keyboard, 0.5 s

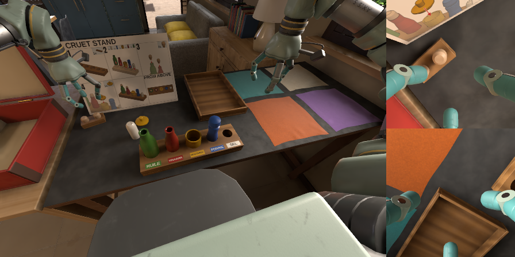R 259 276 439, 0 100 0, -96 0 -28, 74, tips 0 -45 146, 39 22 147, -39 23 146. L -404 340 431, 0 100 0, 96 0 28, 58, tips 0 37 147, 32 -18 146, -32 -18 147. Base. Head -16 50. Camera 475, 0 77 64, 100 0 0

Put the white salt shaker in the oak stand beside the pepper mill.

R> x1 L> a4 f20 w4
